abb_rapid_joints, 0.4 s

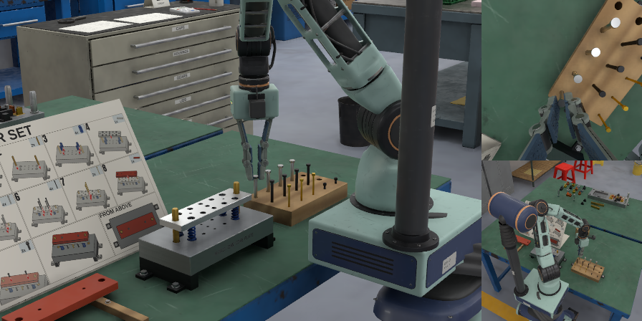R joints -53 34 -75 126 42 53 -6, 393 -61 918, -1 0 -100, -68 -73 1, 11. Torso joints 321. Base. Camera -624 1220 1484, 60 -73 -32, -77 -63 -1
MoveAbsJ [-52.6,34.2,-75.2,126.0,42.4,53.1,-5.5], vmax, fine, tool0;
g_MoveTo 11.3;
Set_torso [320.7];
Set_base [0.0,0.0,0.0];

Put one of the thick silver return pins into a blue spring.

MoveAbsJ [-59.4,31.3,-83.4,123.3,36.7,58.9,-1.0], vmax, fine, tool0;
g_MoveTo 0.0;
Set_base [0.1,0.1,0.0];
